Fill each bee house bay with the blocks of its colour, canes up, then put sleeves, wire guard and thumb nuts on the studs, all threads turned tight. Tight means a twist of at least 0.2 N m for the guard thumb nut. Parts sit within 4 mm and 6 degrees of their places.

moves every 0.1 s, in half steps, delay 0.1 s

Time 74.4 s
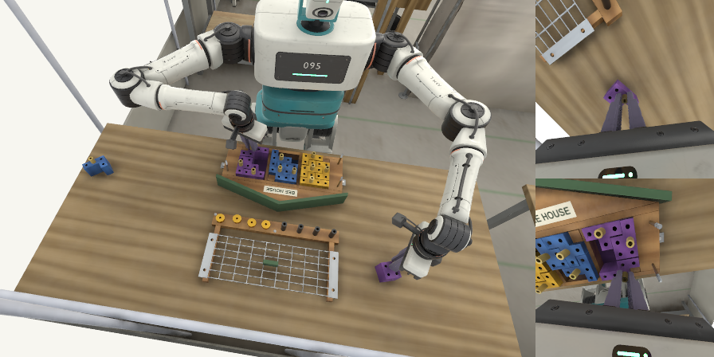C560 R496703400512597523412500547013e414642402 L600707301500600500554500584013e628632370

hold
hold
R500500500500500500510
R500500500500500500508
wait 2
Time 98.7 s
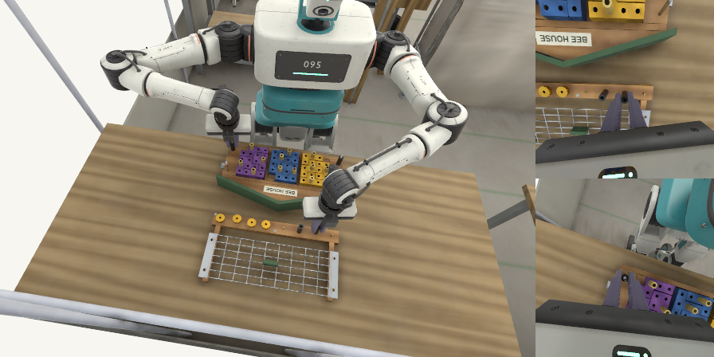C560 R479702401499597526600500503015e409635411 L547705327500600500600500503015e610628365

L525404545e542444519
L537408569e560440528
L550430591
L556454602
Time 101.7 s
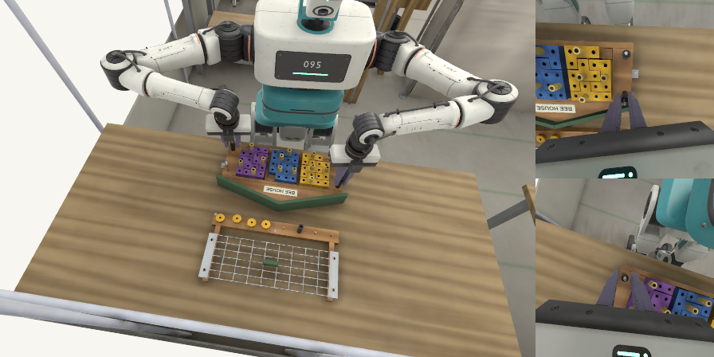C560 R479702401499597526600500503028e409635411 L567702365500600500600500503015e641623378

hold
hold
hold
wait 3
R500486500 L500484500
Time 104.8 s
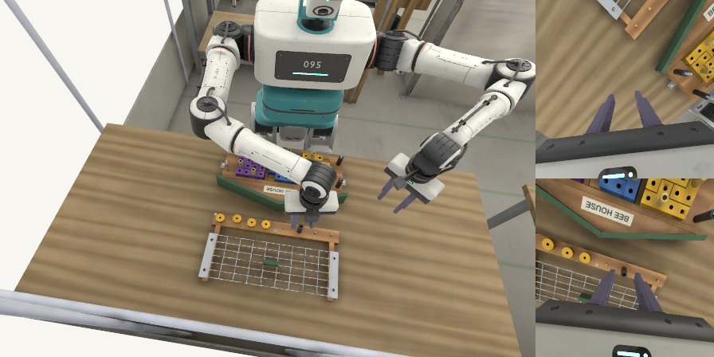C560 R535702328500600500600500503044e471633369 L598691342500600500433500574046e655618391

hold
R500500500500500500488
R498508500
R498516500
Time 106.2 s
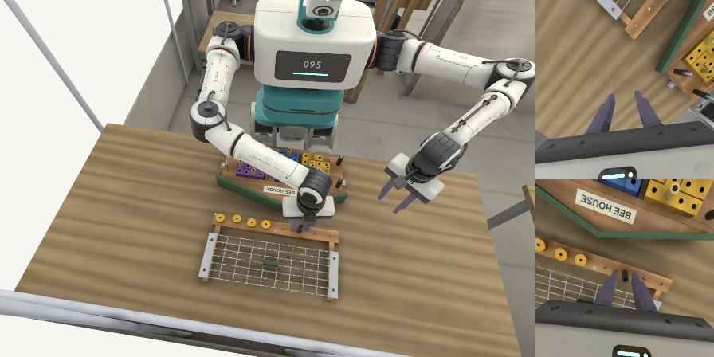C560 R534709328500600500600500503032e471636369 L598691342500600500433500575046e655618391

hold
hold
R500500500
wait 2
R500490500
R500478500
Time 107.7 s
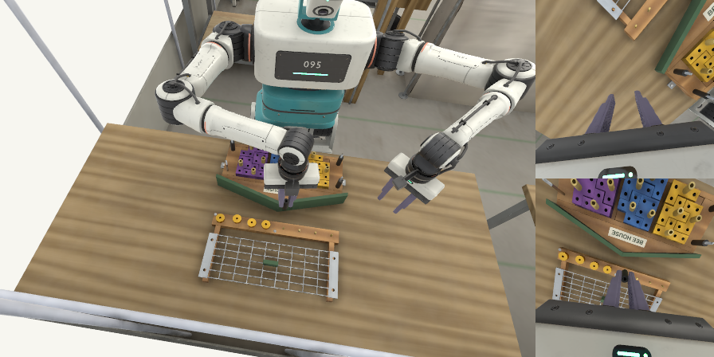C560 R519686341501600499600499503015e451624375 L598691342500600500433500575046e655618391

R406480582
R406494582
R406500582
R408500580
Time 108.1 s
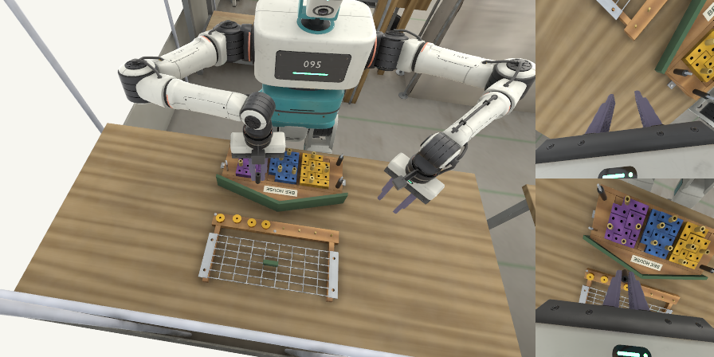C560 R496681361501600499600499503015e424623392 L598691342500600500433500575046e655618391

R415500573
R425504565
R444512548
R465518531
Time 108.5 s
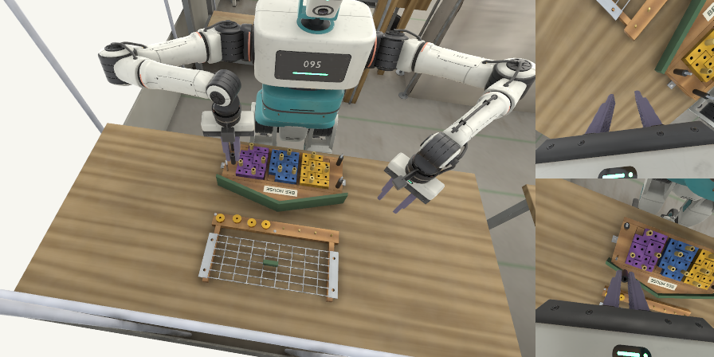C560 R480681374501600499600499503015e413626406 L598691342500600500433500575046e655618391

R483522516
R495520505
R500512500
R500504500
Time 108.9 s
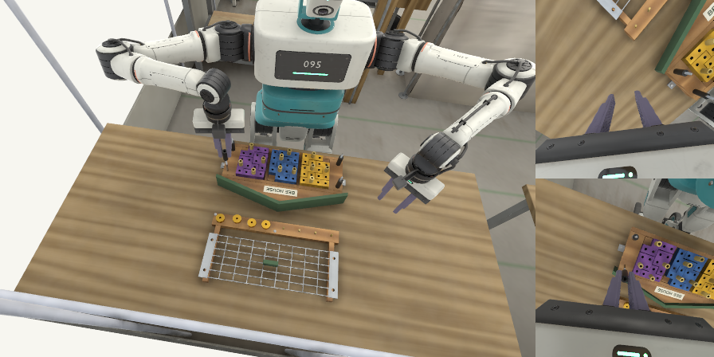C560 R476685378500600500600500503015e409628412 L598691342500600500433500575046e655618391

hold
hold
R500504500
R500510500
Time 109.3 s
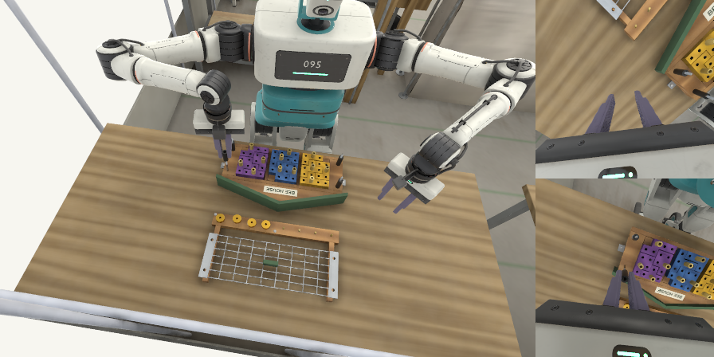C560 R476686378500600500600500503015e409629412 L598691342500600500433500575046e655618391

R498518500
R500526500
R500536500
R500546500
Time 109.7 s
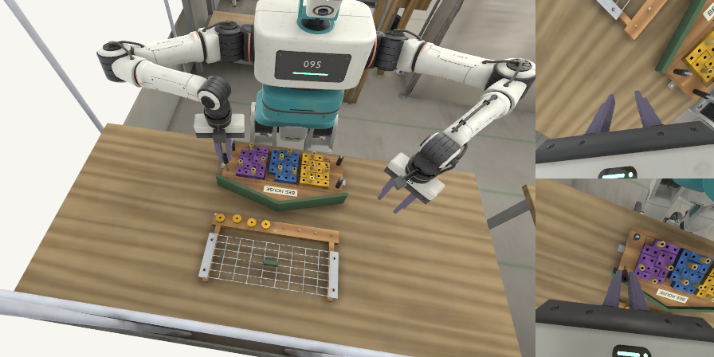C560 R475692378500600500600500503015e408631412 L598691342500600500433500575046e655618391

R500548500
R500544500e500510500
R500534500e497504504
R500522500 Le498498500
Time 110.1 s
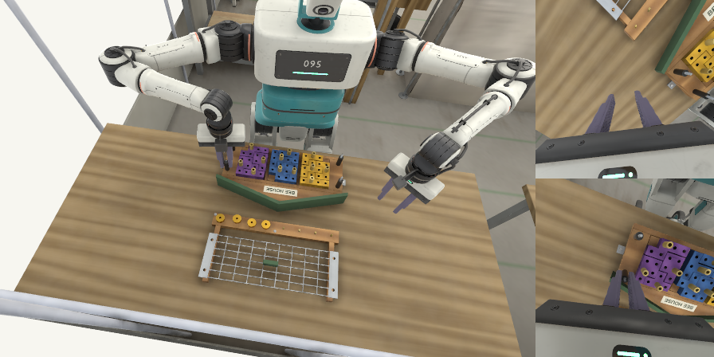C560 R475701378500600500600500503015e408633412 L598691342500600500433500575046e655618391

R500510500
R500504500 L498498500
R500504500
hold
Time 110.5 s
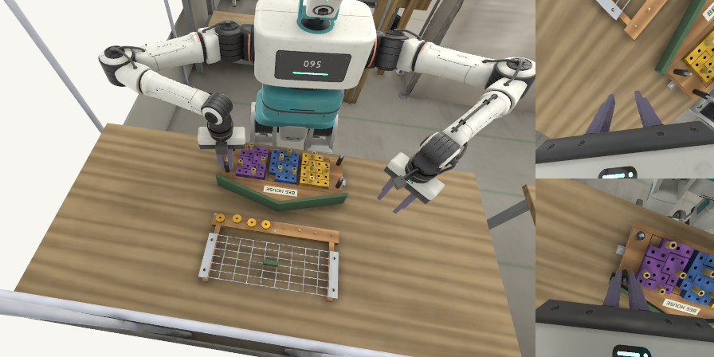C560 R475703378500600500600500503015e408633412 L598691342500600500433500575046e654617391

hold
R500500500500500500513
hold
hold
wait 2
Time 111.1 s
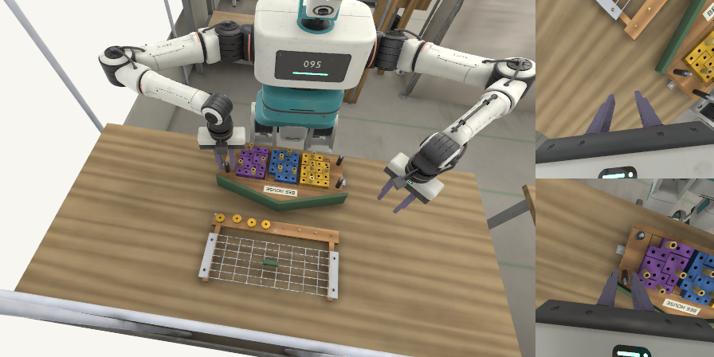C560 R475703378500600500600500503028e408633412 L598691342500600500433500575046e654617391

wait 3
R500486500
R500470498
R506456489498494500500
R512452474500486500516
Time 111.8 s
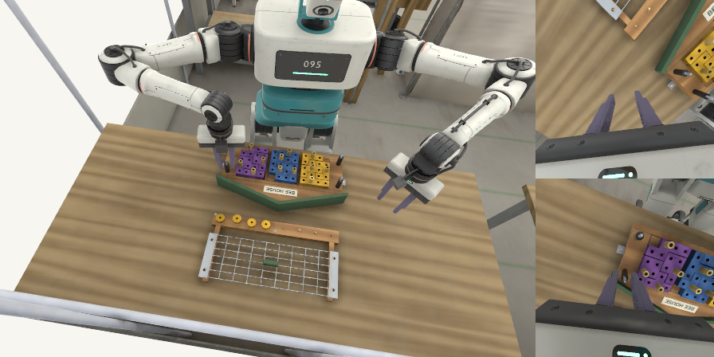C560 R476698378500600500600500504028e409631412 L598691342500600500433500575046e654617391

R524468449500474500500
R534488427500460500500
R546498406500450500500
R552500391500444500500
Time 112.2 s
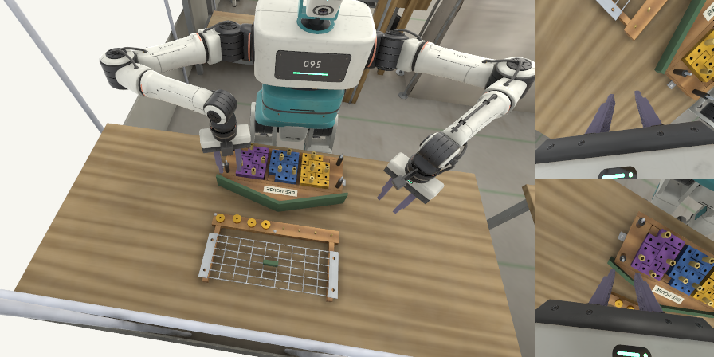C560 R482693365500600500596500527044e417629399 L598691342500600500433500575046e654617391

R555502385500440500500
R555502385498440500500
R553500385496440499500
R553500385496440499500
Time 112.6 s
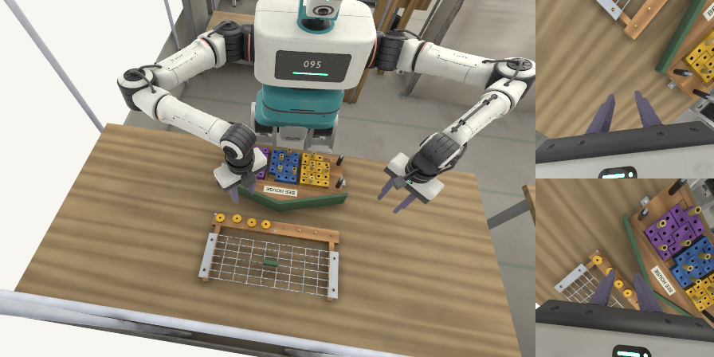C560 R494693341500600501575499566044e435630382 L598691342500600500433500575046e654617391

R553502385498438500500
R553506387498440500500
R549516397496446499500
R543530408496452499500
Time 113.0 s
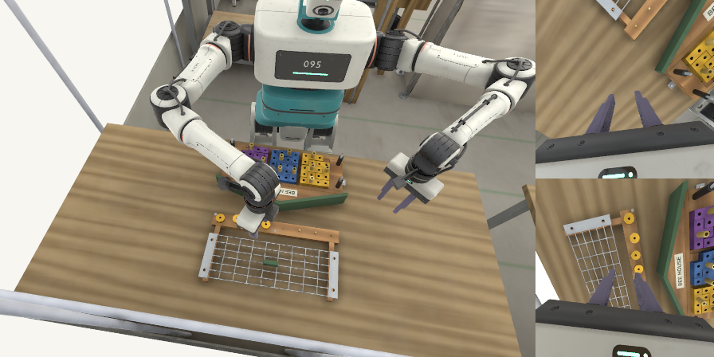C560 R504693320500600502544498590044e452631373 L598691342500600500433500575046e654617391

R532546428496462499500
R520556449496474501500
R509548469496486501500
R502532486
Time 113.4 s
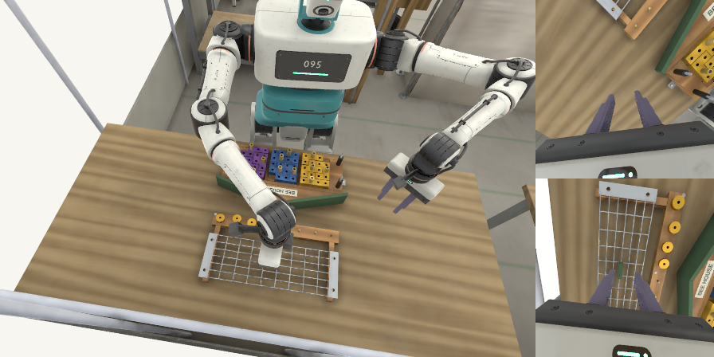C560 R512703304500600501515499599044e476636369 L598691342500600500433500575046e654617391

R499516496 L500500500
R498506498
hold
R500500498500500500500
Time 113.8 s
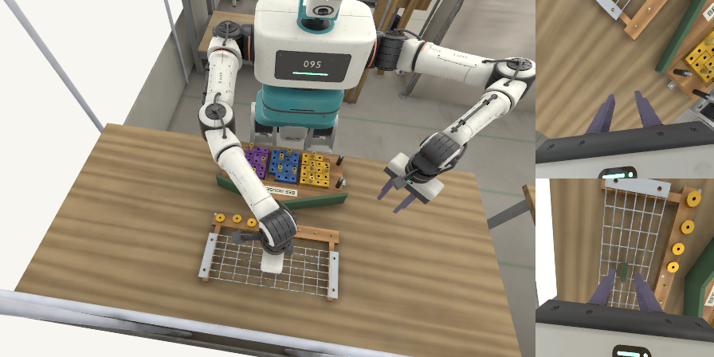C560 R512706303500600500514500599044e476637369 L598691342500600500433500575046e654617391

hold
hold
R500508500500500500484
R500516500
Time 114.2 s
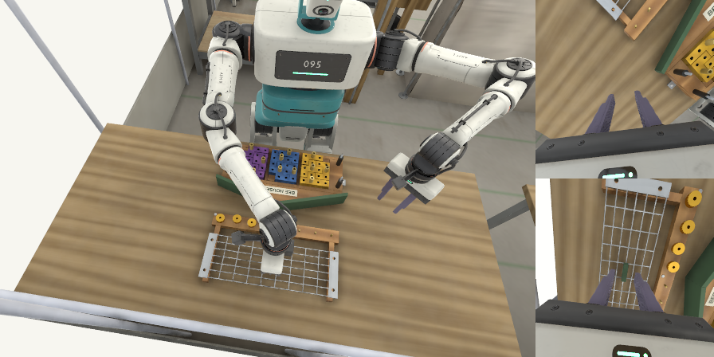C560 R512706302500600500514500599044e476638369 L598691342500600500433500575046e654617391

R500524500
R500526500
R500524500
R500518500
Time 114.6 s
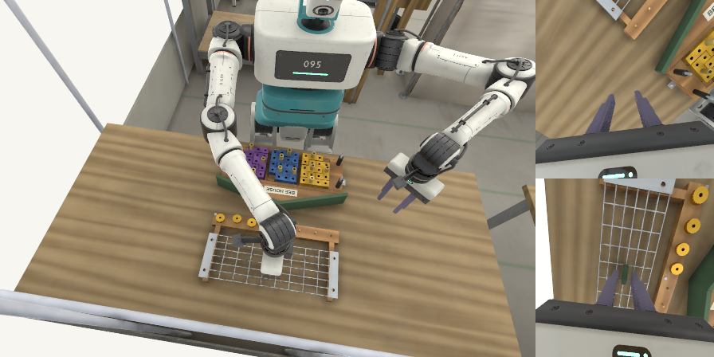C560 R512712302500600500514500599028e477640369 L598691342500600500433500575046e654617391

hold
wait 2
R500500500500500500472
hold
hold
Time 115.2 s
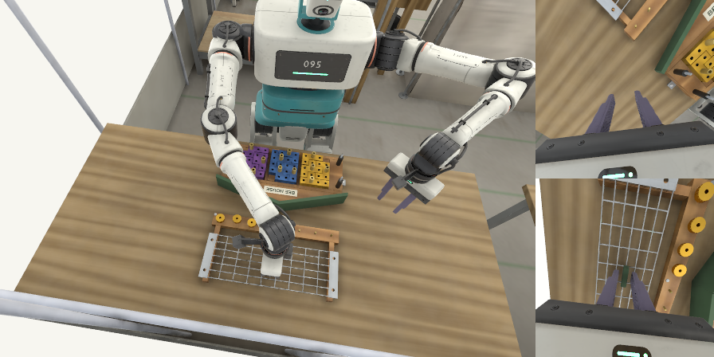C560 R512713302500600500514500599028e477641369 L598691342500600500433500575046e654617391

hold
hold
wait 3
R500488502
R499474506
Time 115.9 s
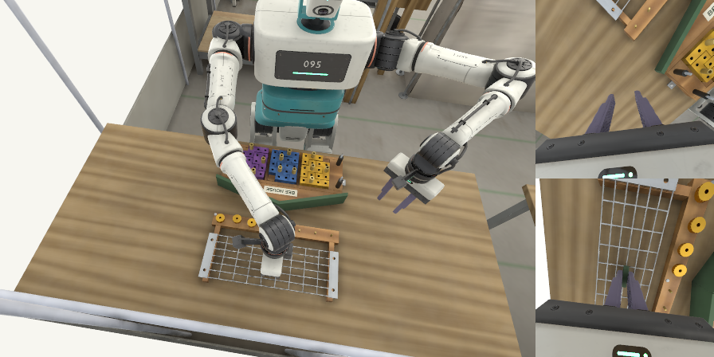C560 R512713302500600500514500599011e477641369 L598691342500600500433500575046e654617391

R503448519
R506428537
R508416562
R511416581
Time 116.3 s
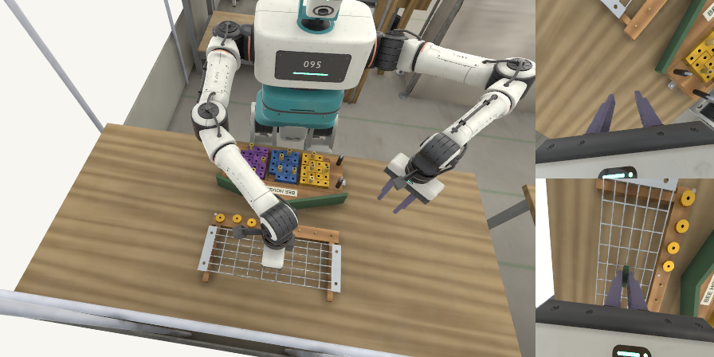C560 R512704307500600500514501599011e470636369 L598691342500600500433500575046e654617391

R514424591
R515438598
R514462600e457476515
R514482600e461482516
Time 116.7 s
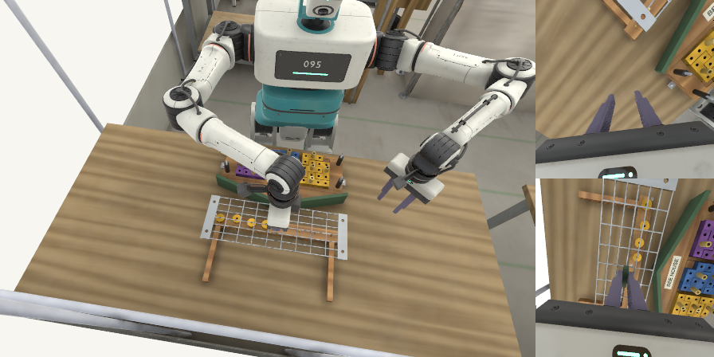C560 R515687328500600499514501599011e454627373 L598691342500600500433500575046e654617391

R514494600
R514498600
R514498600
R516498600 L498500500
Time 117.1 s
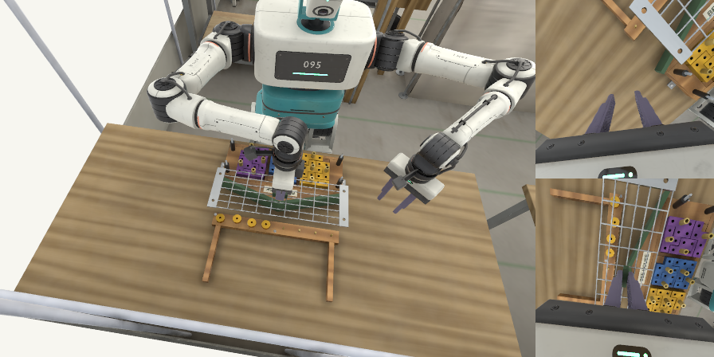C560 R518685350500600499514501599011e447625376 L598691342500600500433500575046e654617391

R516500600 L488500496
R517500598 L475500492
R514500589 L452500482
R513502581 L429500474500498500500
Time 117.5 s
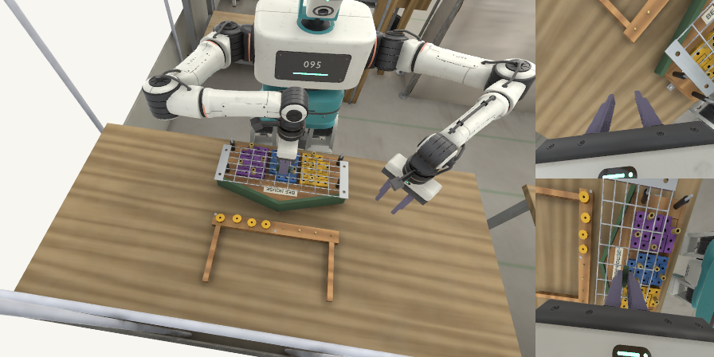C560 R521685369500600499514501599011e446624376 L595691341500600500434500575046e653617389

R510512560 L406500467e424486443
R508520540 L393500462500498500500e408486441
R503520521 L387500459e400494443
R501516506 L387500459e397502451
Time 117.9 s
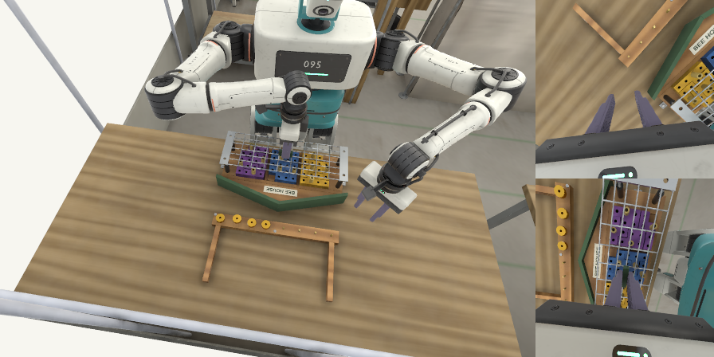C560 R523688383500600500514500599011e448625375 L573691333500600501432500574046e631615374

R502508500 L389500460498498500500e393508458
R500502500 L389502460e388510468
L387504459e382516475
L389510458498498502500e381522485
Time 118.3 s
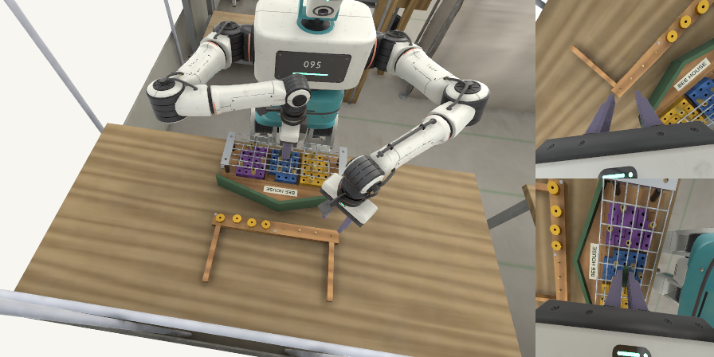C560 R523690383500600500514500599011e448626375 L549692324501600501432500573046e606617367

L399526461
L414542468
L437552476
L460554481
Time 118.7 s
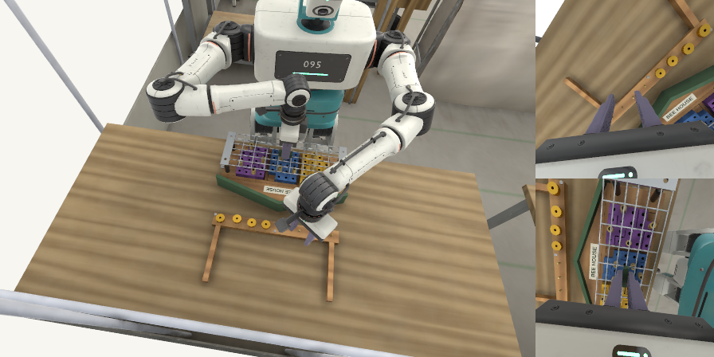C560 R523690383500600500514500599011e448626375 L530697318500600501431500572046e586624366

L482544489
L495528493
hold
hold
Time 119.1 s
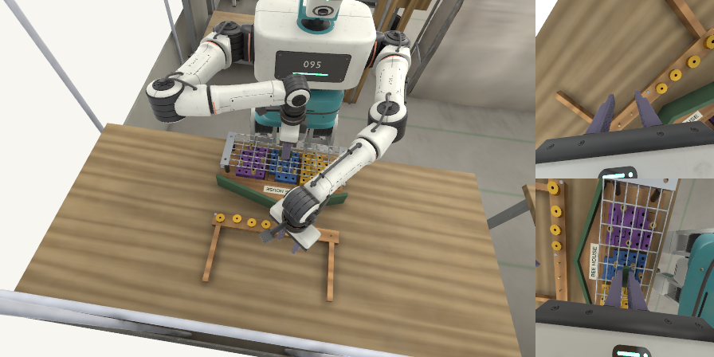C560 R523690383500600500514500599011e448626375 L524706315500600500431500572046e578631367

L500500500
L500500500
hold
R502500500
R502502498
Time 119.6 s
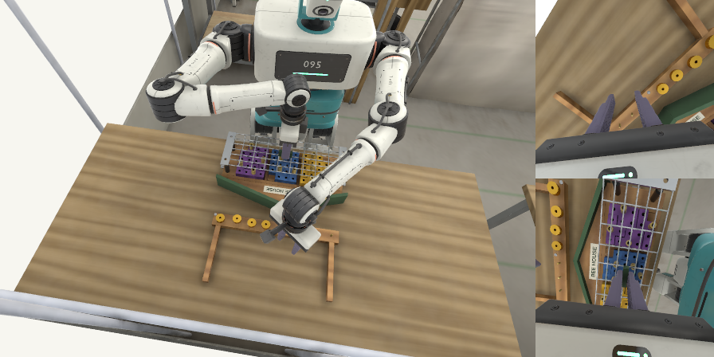C560 R523690383500600500514500599011e448626375 L524706315500600500431500572046e578631367

R502506498
R500508500
R500510500
R500512500
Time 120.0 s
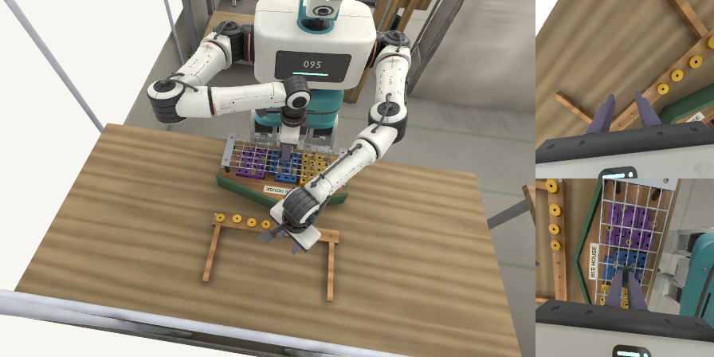C560 R523692383500600500514500599011e449626375 L524706315500600500431500572046e578631367

R500514502
R500514502
R500512500
R500510500
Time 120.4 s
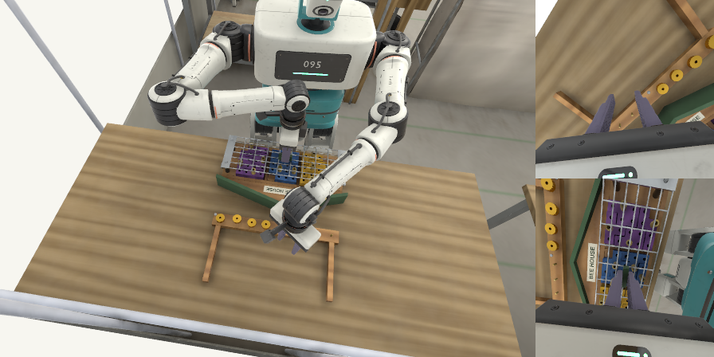C560 R523695383500600500514500599011e449628375 L524706315500600500431500572046e578631367

R500506500
R500504500
hold
hold
R500502500500500500514
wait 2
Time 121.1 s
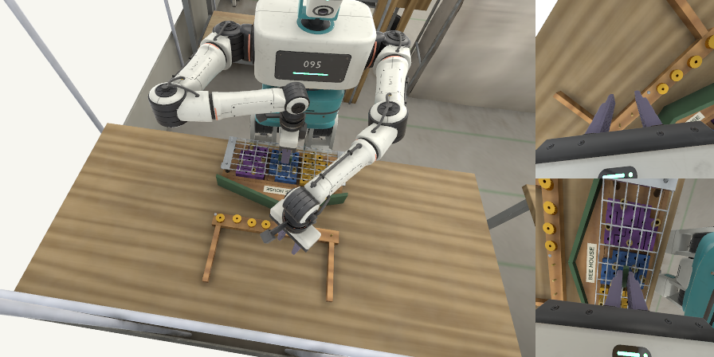C560 R523696383500600500514500599011e449629375 L524706315500600500431500572046e578631367

hold
hold
hold
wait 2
R500484500
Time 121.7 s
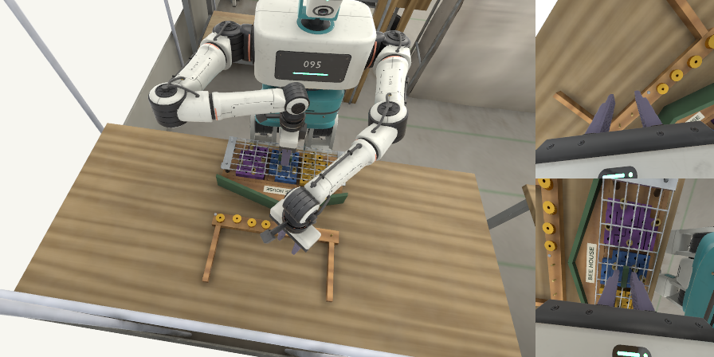C560 R523697383500600500514500599025e449629375 L524706315500600500431500572046e578631367

R498466500500502500500
R486448496500506500500
R471438493500512500520
R443452487500524500500e444472533
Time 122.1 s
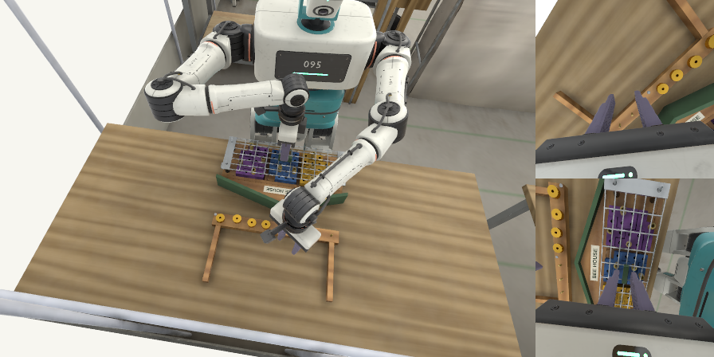C560 R520686382500600500519500598025e445624377 L524706315500600500431500572046e578631367

R420476481500536500500
R405492476500542500500
R403498476500542500500
R422506483502534502500
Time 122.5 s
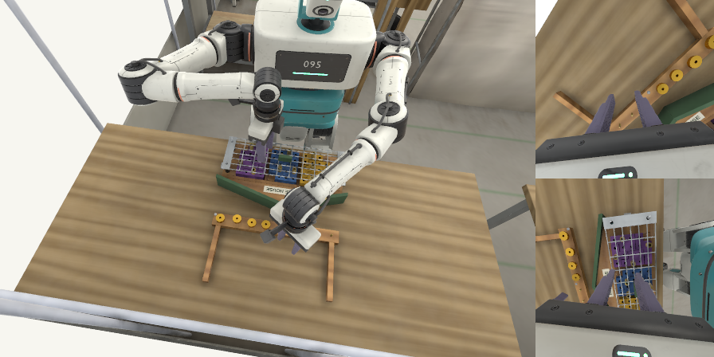C560 R501683377501600500546500589045e427624389 L524706315500600500431500572046e578631367

R449514490502522502500
R475518494500512502500
R492518497
R500512498
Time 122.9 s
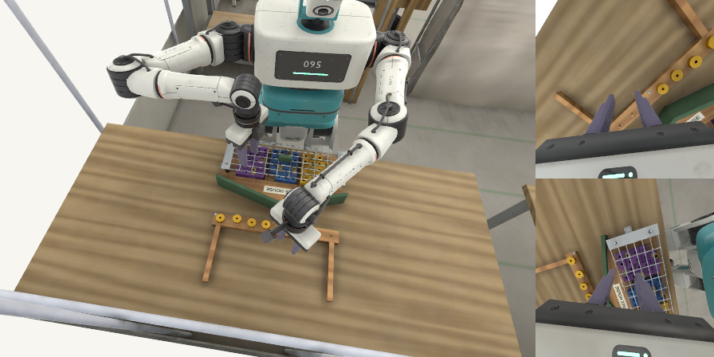C560 R494686376500600500556500583045e421626394 L524706315500600500431500572046e578631367

R500506500
hold
hold
B499500499
B495500489
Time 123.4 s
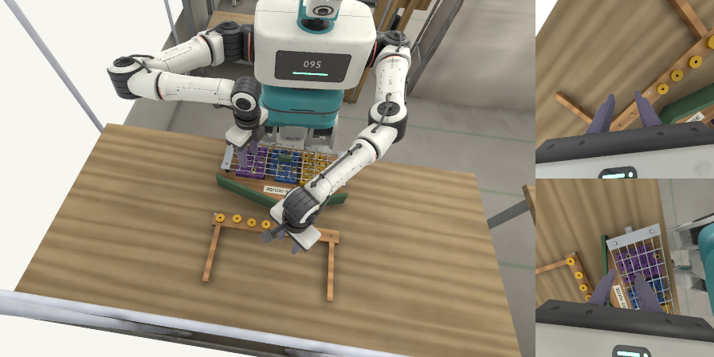C560 R494687376500600500556500583045e421627394 L524706315500600500431500572046e578631367

B488500472
B481501455
R497498504 L495498503 B477501446
B477501446
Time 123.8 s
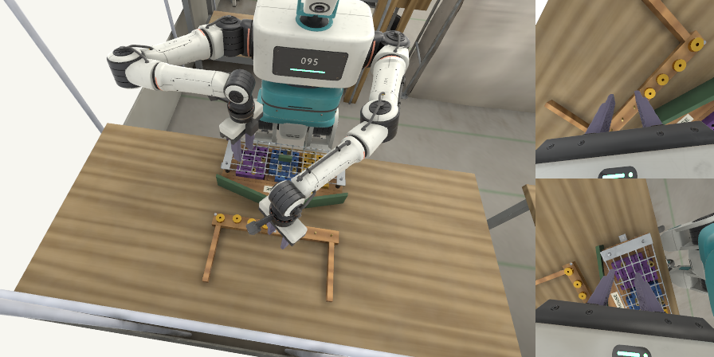C560 R488687384500600500562500579045e417627408 L514706321500600500437500577046e572631369

B482501456
B489501474
L503502496
R503502496 L505502497
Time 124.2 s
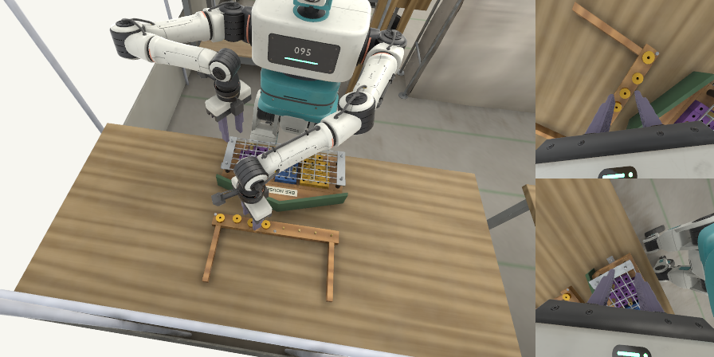C560 R480687400500600500572500570045e413627433 L497706335500600500448501585046e560631374

hold
hold
hold
hold
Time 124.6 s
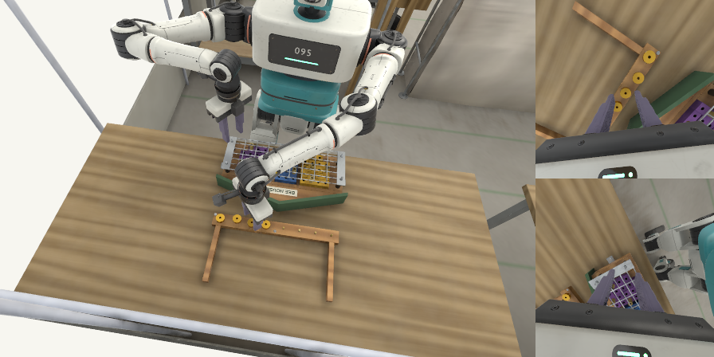C560 R480687399500600500571500570045e413627432 L498706334500600500447500585046e561631373

hold
L498508502500500500497
L496518501
L496528501
L500534500
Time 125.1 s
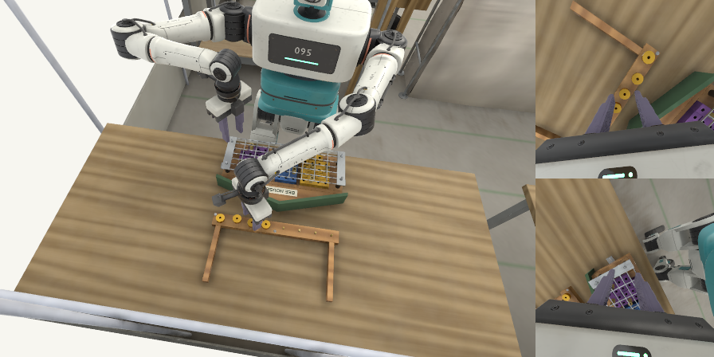C560 R480687399500600500572500570045e413627432 L497709334500600500447500585044e560633373

L502530500
L500520498
L498510500
L500504500
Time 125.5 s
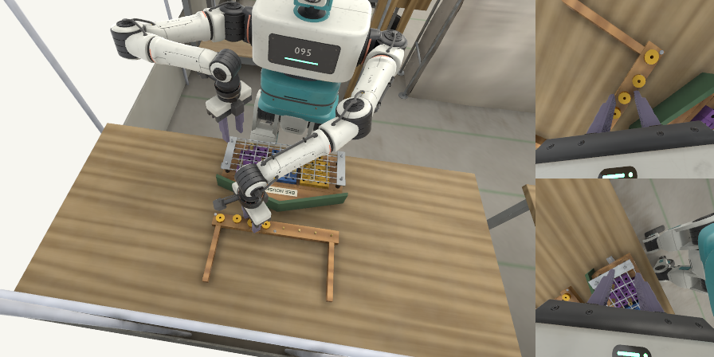C560 R480687399500600500572500570045e413627432 L497714334500600500447500585043e560636374

L500500500
L500500500500500500460
L500500500500500500460
L500500500500500500460
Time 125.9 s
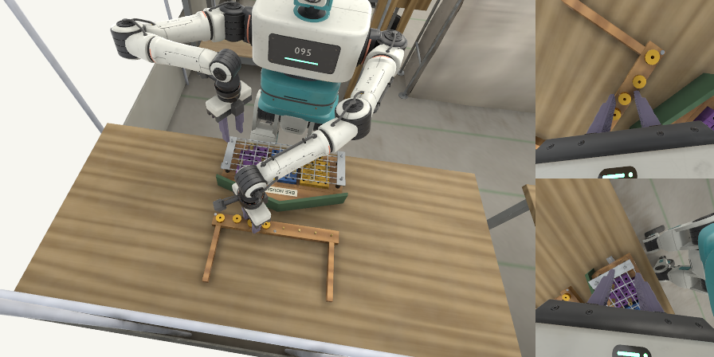C560 R480687399500600500572500570045e413627432 L497715334500600500447500585039e560636373

L500500500500500500461
hold
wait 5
L500490500
L500478500500498500500
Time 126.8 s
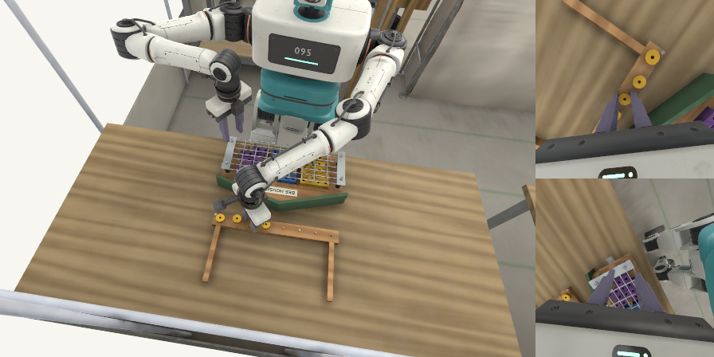C560 R480687399500600500572500570045e413627432 L497715334500600500447500585025e560636373

L506458503500494500500
L515444510500490500500
L533434524502476500500e558444481
L552430539502462500500e580432479
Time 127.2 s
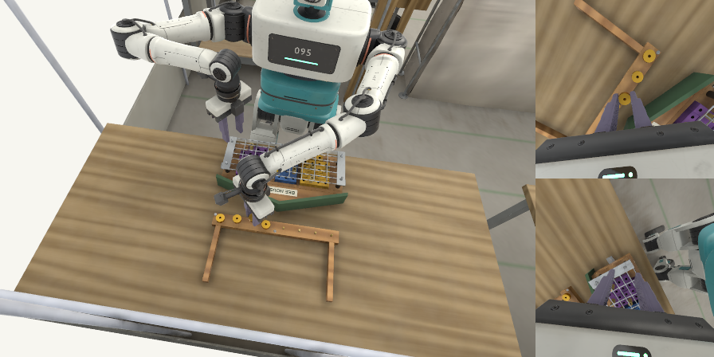C560 R480687399500600500572500570045e413627432 L499705336500600499442501581025e563631372

L576430555502446500500e604428480
R500500498 L592434568502432498500e615430490
R502500490500494500500 L600448573502426498500e613436502
R502500476500486500500 L600464573504426499500e610448512
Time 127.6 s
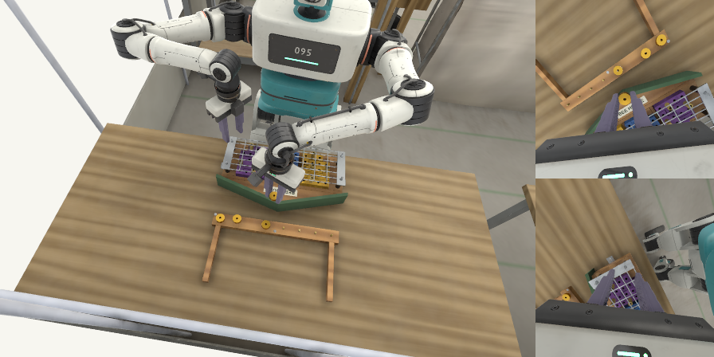C560 R480687399500600500571500570045e413627432 L516690348500600499413500550025e585615368

R504500450500474500500 L602482573504426499500
R506500428500462500500 L602494573502424498500
R509500406500450500500 L602500573502424498500
R509500392498440500500 L602502573502424500500e597476538
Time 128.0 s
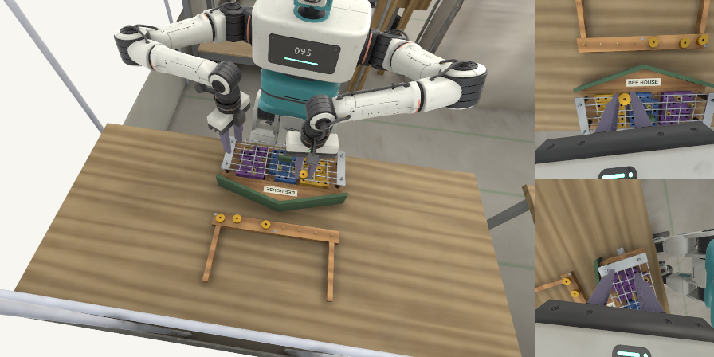C560 R482687383500600501548499588045e419628423 L540686365500600499401500489025e614605374

R511502384498436500500 L600502573502424500500e596480544
R509508382498436502500 L598500573504426499500e594490548
R509524382498438502500 L592500568504432499500e587498551
R510540386498438500500 L582504558502440498500
